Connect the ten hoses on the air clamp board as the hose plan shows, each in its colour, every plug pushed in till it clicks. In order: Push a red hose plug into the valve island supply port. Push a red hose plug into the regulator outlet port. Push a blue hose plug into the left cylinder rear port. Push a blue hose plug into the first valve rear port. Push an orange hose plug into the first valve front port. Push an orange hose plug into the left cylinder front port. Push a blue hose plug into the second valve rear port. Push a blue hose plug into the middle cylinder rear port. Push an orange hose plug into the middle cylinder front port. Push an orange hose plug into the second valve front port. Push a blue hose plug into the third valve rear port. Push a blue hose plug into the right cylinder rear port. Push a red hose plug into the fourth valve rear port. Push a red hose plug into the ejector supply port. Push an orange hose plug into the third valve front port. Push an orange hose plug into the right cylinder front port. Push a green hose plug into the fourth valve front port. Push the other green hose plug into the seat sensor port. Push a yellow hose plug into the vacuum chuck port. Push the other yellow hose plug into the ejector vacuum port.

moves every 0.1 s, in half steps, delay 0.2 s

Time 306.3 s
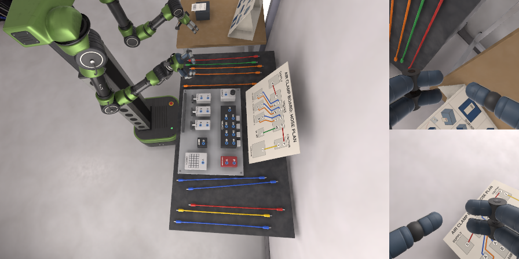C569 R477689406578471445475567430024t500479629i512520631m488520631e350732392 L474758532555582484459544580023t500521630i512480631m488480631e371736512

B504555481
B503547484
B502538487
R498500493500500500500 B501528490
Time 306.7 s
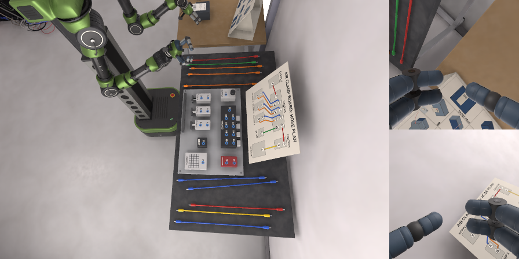C569 R475689421575471441472567431024t500479629i512520631m488520631e347732415 L478758547555582481464544582023t500521630i512480631m488480631e375736535

B501517493
hold
hold
hold
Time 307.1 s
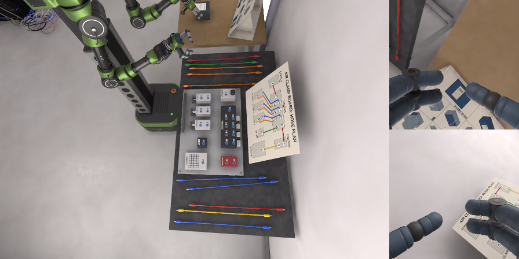C569 R474689428574471439470567432024t500479629i512520631m488520631e346732423 L480758554554582479466544583023t500521630i512480631m488480631e376736542

hold
hold
L497500500
R504492505497494508500 L497498480497500500500
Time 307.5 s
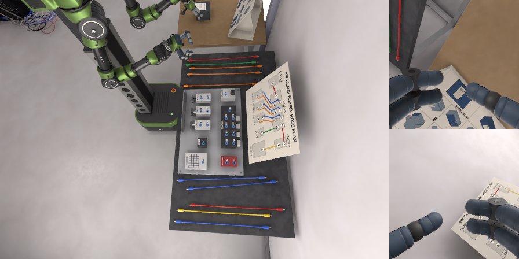C569 R474689427574471439470567432024t500479629i512520631m488520631e346732423 L480758553554582480466543583023t500521630i512480631m488480631e376736542

R509488504493488515500 L497496455494500498500
R518490509489480527500 L499494426491500498500
R525498517488474536500 L498496408491498498500
R531518526488470549500 L502500398491500498500
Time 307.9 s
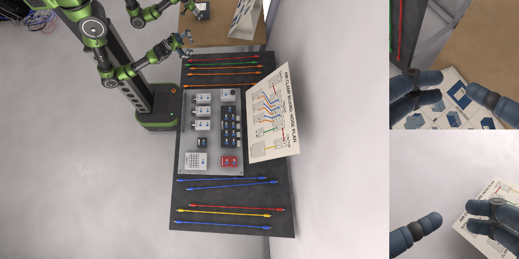C569 R475688428577473442469564430024t500479629i512520631m488520631e345731424 L480758549554581478466545582023t500521630i512480631m488480631e376736542

R533540535489466554500 L508504400493502500500
R533564545491464561500 L514508405
R531582551493464562500 L521510413497506500500
R527600553497464563500 L529512419500508500500
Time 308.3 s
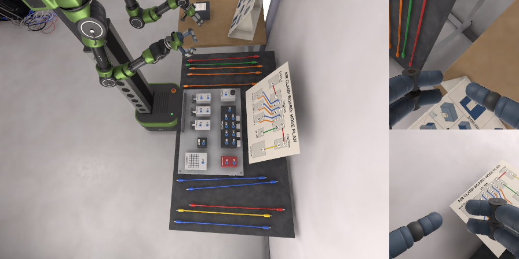C569 R482694433591495459467549419024t500479629i512520631m488520631e344731426 L482758532555580475466549580023t500521630i512480631m488480631e377736542

R520614556499466564500 L536514427502508501500
R515624559500468566500 L541516433504510501500
R510628563502470567500 L546516440506510502500
R504634564502470567500 L551516443509512502500
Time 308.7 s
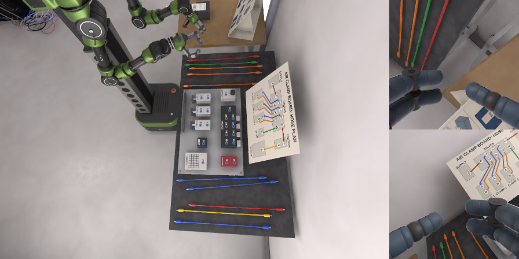C569 R486711443594526477468536412024t500479629i512520631m488520631e348732428 L487760520553580473469548582023t500521630i512480631m488480631e384736541

R497634566503470568500 L556516447509514502500
R491636568502470567500 L560516451512514501500
R484632571502472567500 L565514454512516501500
R478628571501472568500 L567512458514516501500
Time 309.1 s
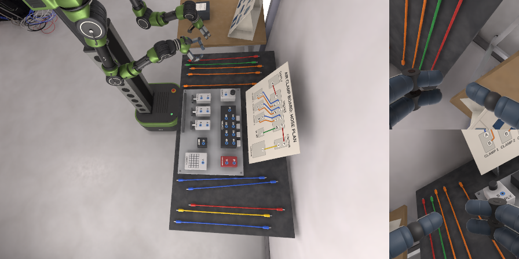C569 R487731452583555490471527408024t500479629i512520631m488520631e356734429 L495763512551582474473544586023t500521630i512480631m488480631e394734537

R473624572501474568500 L572510462514516501500
R467618573501474568500 L575508467516518502500
R464612573498474569500 L579508472516518502500
R459602574496474568500 L583504478518520503500
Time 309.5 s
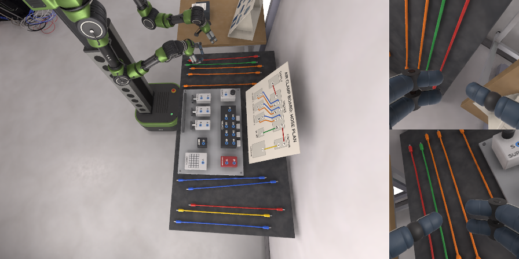C569 R483753463558581500476517404024t500479629i512520631m488520631e367736430 L506765505548584476481537591023t500521630i512480631m488480631e405731532

R454594573496474568500 L585502482520520503500
R449584574493474568500 L585498487520522503500
R446576574493474568500 L586496493522524504500
R443568575489474567500 L587494501524524505500
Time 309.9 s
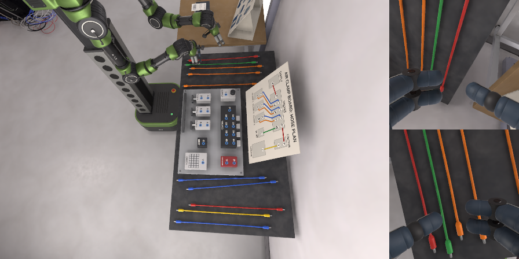C569 R475772477520598504487507401024t500479629i512520631m488520631e380736434 L521766501543588480492526596023t500521630i512480631m488480631e419725526

R443558575489474564500 L586492510525524507500
R446548567488476559500 L578492517522524507500
R453538558490480550500 L565494520520522507500
R462532544491484538500 L549500518515516507500
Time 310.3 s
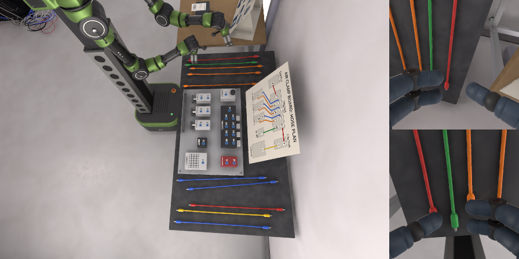C569 R466781487488599499498499400024t500479629i512520631m488520631e393734440 L533766502538591486503515599023t500521630i512480631m488480631e432716522

R471526531495488526500 L533506513512512504500
R481518518496494515500 L518506509
hold
hold
